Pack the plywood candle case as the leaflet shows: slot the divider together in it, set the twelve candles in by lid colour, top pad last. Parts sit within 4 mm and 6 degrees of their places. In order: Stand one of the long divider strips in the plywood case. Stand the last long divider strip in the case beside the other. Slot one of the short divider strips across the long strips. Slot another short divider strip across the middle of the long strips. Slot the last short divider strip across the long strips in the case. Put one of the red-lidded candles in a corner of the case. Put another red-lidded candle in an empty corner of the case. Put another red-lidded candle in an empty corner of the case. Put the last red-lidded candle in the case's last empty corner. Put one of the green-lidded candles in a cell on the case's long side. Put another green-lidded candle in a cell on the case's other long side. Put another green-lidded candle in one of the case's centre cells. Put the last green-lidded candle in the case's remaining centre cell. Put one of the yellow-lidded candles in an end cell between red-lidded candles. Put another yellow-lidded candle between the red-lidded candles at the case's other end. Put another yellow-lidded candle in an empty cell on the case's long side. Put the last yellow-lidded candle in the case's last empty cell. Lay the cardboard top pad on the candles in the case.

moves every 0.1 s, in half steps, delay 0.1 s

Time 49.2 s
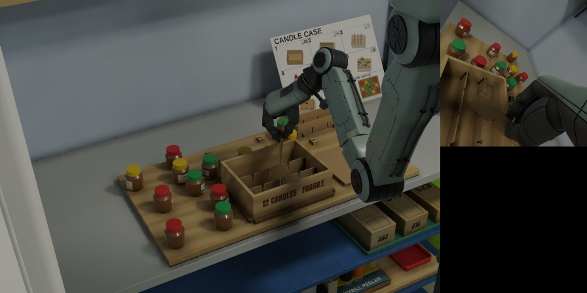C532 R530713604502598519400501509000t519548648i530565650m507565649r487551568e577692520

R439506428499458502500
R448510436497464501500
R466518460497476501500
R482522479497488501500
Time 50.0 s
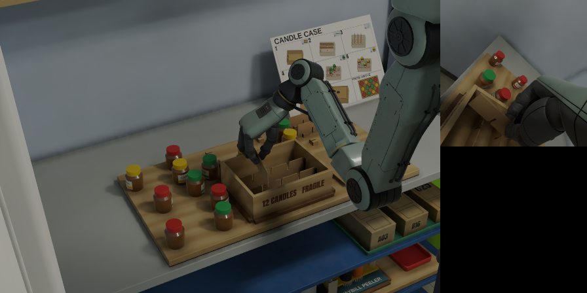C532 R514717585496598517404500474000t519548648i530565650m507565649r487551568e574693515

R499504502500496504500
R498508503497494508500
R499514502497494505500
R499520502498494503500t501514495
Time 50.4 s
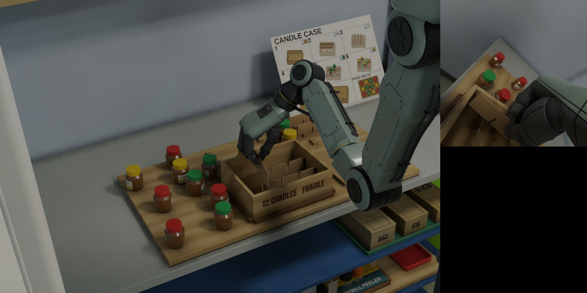C532 R514718586492598516404497471000t519548648i530565650m507565649r487551568e574693515

R499522502501488503500
R500520500500480500500
R500518500500478500500
R500518500500482500500
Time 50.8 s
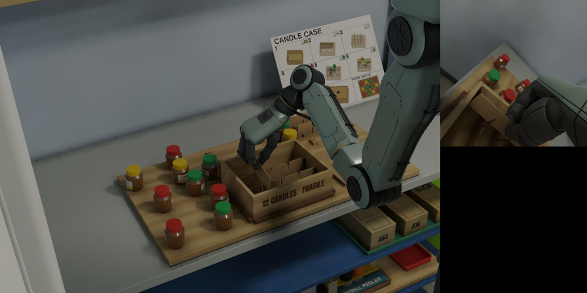C532 R514723586489598514408496462000t519548648i530565650m507565649r487551568e574693517

R500520500500490500500
R500522500500496500500
R501526498
R501532498
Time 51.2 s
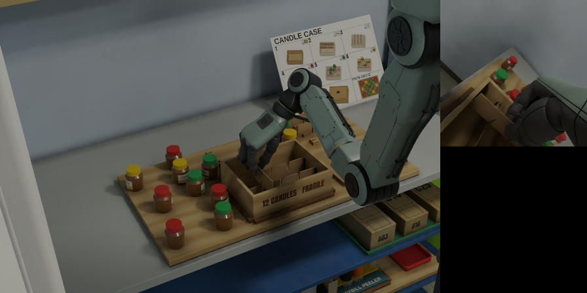C532 R513727586488598513411495454000t519548648i530565650m507565649r487551568e573692518

R500536500
R500536500
R500532500
R500524500
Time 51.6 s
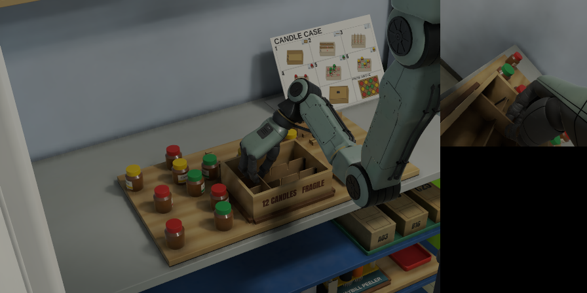C532 R514735586488598513411495454000t519548648i530565650m507565649r487551568e574693517

R500514500
hold
hold
Rt500507497i499496498m500496498
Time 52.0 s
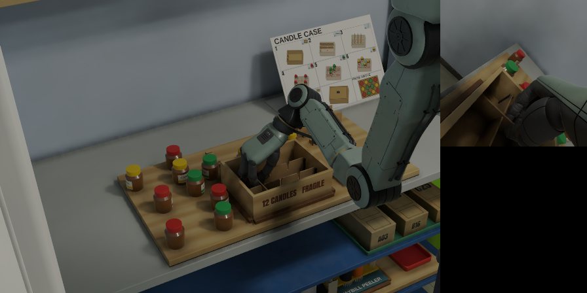C532 R514738586488598513411495454000t519548648i530565650m507565649r487551568e574693517

R500504500t501500500i500499500m500499500
Rt500499500i500501500m500501500
hold
Rt500499500i500502500m500502500
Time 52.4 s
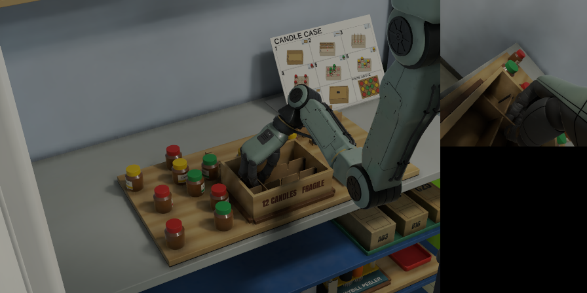C532 R514738586488598514411495454001t519546648i530566650m507565649r487551568e574693516

R499500502
R500486500t500496500i500505500m500505500
R500468500i500504500m500504500
R501444503m500504500r500499504
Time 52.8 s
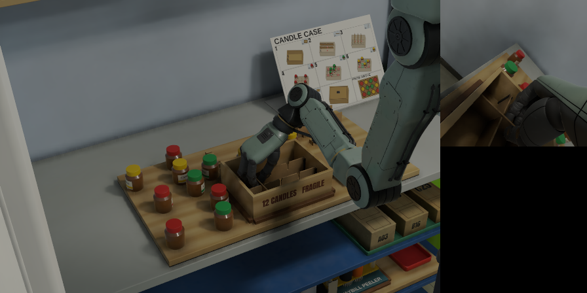C532 R514736586488598514411495454006t519544648i530569650m507569649r487551568e574693516

R505432508500504500500r500499506
R515444521498512499500t500496500i500503500m500503500r500499506
R528468539498522499500r500499506
R540486561498532499500m501502500r500499506
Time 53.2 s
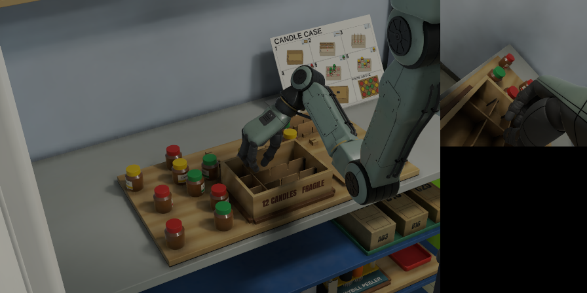C532 R516724589489598514409496460013t519540648i530572650m507573649r487550574e574692519

R549496576499540497500r500498505
R553500581501544498500r500499503
R554500583501546498500
R554498583501546498500
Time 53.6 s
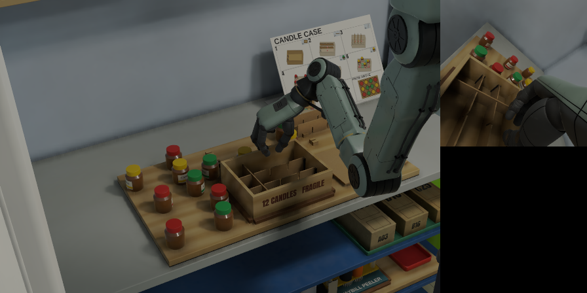C532 R527723606494599516401496489016t519538648i530574650m508574649r487548579e576691523

R554500583501546498500
R556500585502546497500
R556500585502546497500
R554500583501546498500
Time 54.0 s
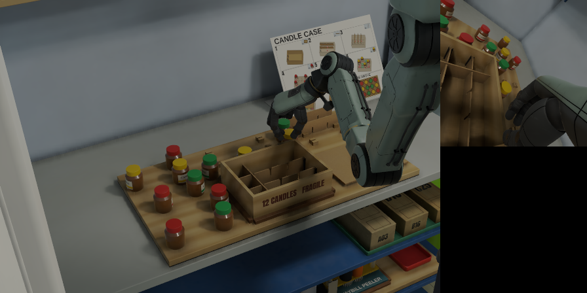C532 R539723624501599516403497524016t519538648i530574650m508574649r487548579e578689529

R554500583501546498500
R556500585502546497500
R554500583502546497500
R553498585502546497500
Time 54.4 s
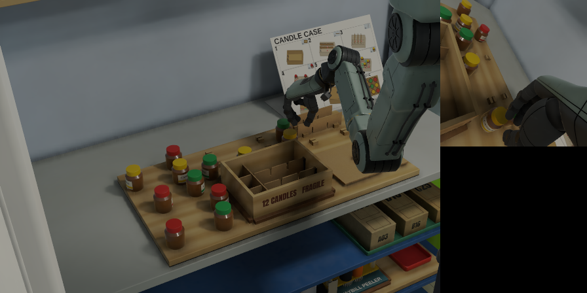C532 R552723643508599514417499556016t519538648i530574650m508574649r487548579e580685537

R554498586502546497500
R556500585504546498500
R553502581504544498500
R543516567501536498500
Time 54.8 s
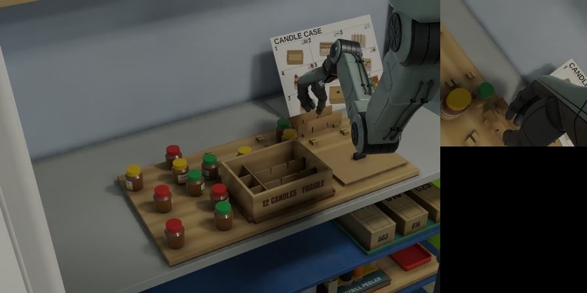C532 R564723661513599510441500581016t519538648i530574650m508574649r487548580e581679548

R532530551501528498500
R519536531502516497500
R507532511504506498500
R500518500
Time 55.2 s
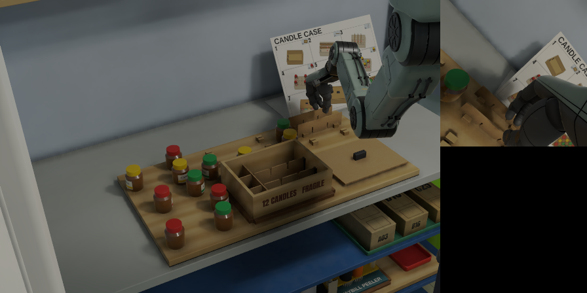C532 R570729671515599507456501590016t519538648i530574650m508574649r487548580e581673556

hold
hold
hold
R499512502i500499500m500499500
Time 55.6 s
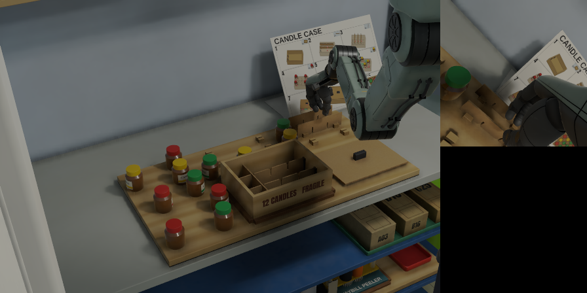C532 R570731671516598508456500590016t519538648i530574650m508574649r487548580e581674555

R500522500t501500500i500501500m499500500
R498528499t501504499i500498499m500498499r500500499
R498530499500502500500t500500501i500499500m500499500r500500501
R500528500t500503501i500497501m500496501
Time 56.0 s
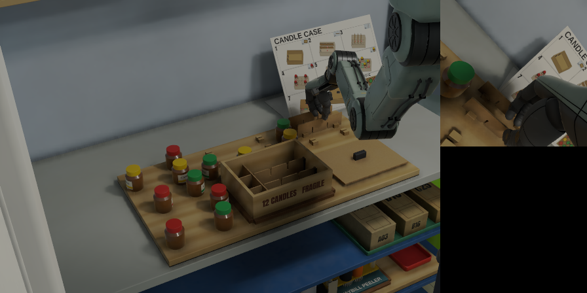C532 R570736671516598508456500590014t520540648i530573649m508573649r487548579e581674555

R500522500500500500500t500502501m500497501r500500501
R500514500t500505500i500496500m500496500
Rt500506500i500494500m500495500
Rt500505500i500494500m500495500
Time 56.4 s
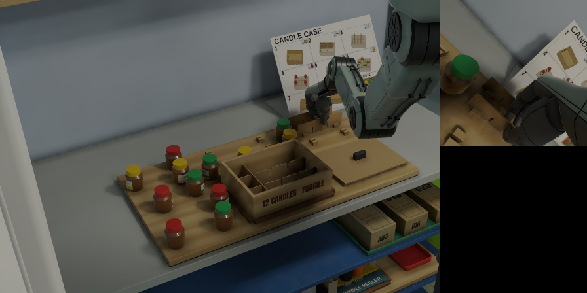C532 R570740671516598508457500590007t520543649i530570650m508569650r487548580e581673556

R501500498t500505500i500494500m500495500
Rm500498500
Rt500507497i499496498m500497498r500500498
R500500500t501514495i499494497m499495497r500500496
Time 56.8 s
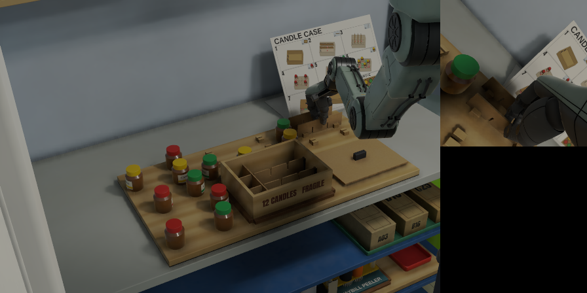C532 R570740671516598508457500590000t520546650i531565651m508565650r487548580e581673555

R500488500t502519492i498492496m499492495
R500470500t502517493r500500496
R498442499t502517494i498491497r500500497
R498416496500498500500r500500497
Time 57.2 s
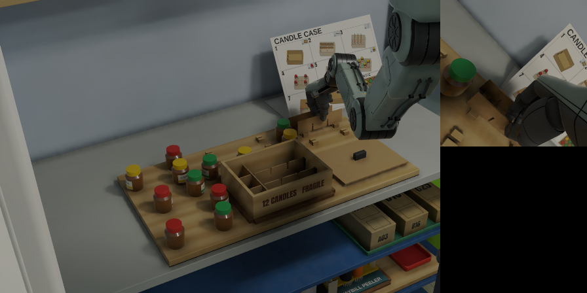C532 R570735670516598508457500590000t519548648i530564650m508565649r487548575e581674555

R492406486498492499500r500500497
R485412472498486499500
R471436449497474501500r500501497
R459464430497464501500
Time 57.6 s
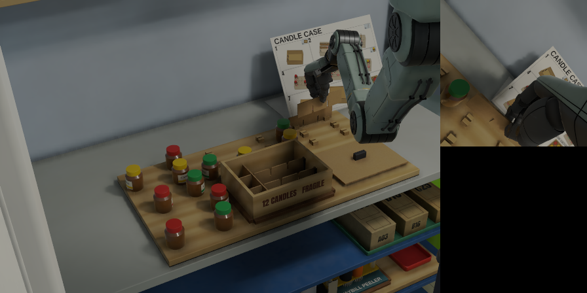C532 R568716666515598510449499586000t519548648i531564650m508565649r487548572e581675553

R454486419497458501500m499492497r500501497
R451498413497456501500
R451502413497456501500r500501498
R451502413497454501500
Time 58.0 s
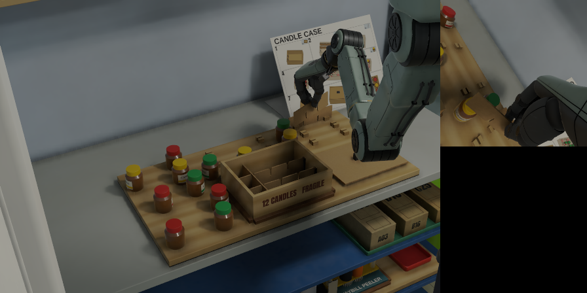C532 R558713648512598514425500566000t519547648i531564650m508564650r487550569e581682544

R451500413497454501500
R452500411497454501500r500502499
R450502410497454501500
R449502411497454501500
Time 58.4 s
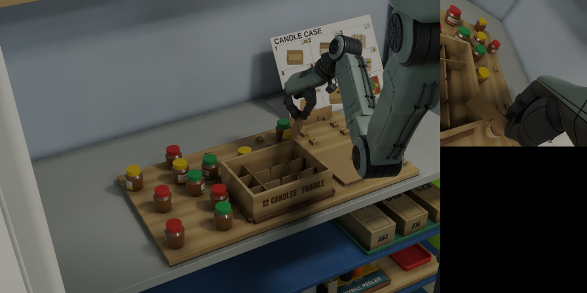C532 R547713629507598517407500537000t519547648i531564650m507564650r487551568e580687534

R450500414496454502500
R451500413496454502500
R451502413497454501500
R453502414497456501500
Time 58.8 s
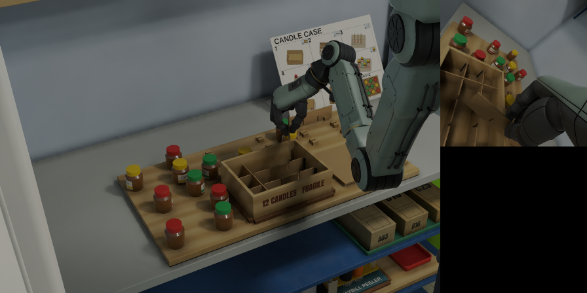C532 R536713610501598518400500504000t519547648i531564650m507564650r487552567e578690527

R457506421497460501500
R463510434497466501500
R474516458497476501500
R488520478499488502500
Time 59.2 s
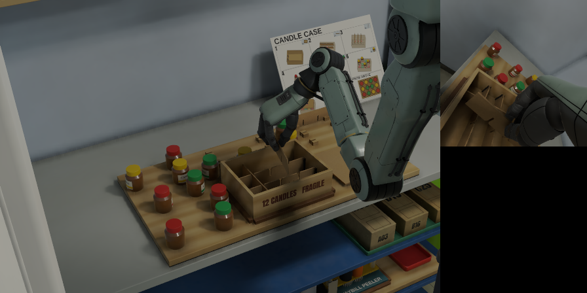C532 R528714595496598517403501477000t519547648i531564650m507564650r487552567e576692521

R495514492499496502500
hold
hold
R500504500498498503500
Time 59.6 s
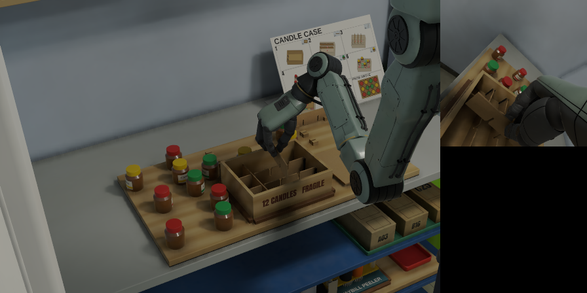C532 R527717593495598517404500473000t519547648i531564650m507564650r487552567e576692519

R499508502497498508500
R499512502497498508500
R500516500498496506500
R500518500500492504500
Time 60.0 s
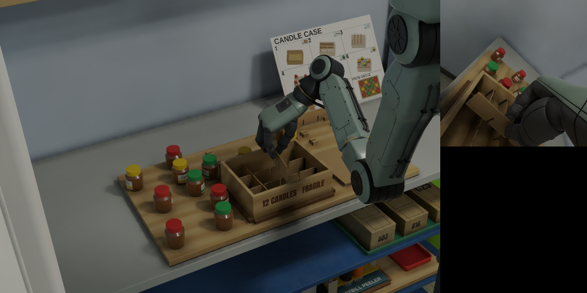C532 R526719593490598515404495472000t519547648i531564650m507564650r487552567e577692519

R500518500499488502500
R500516500500482500500
R500516500500480500500
R500518500500484500500
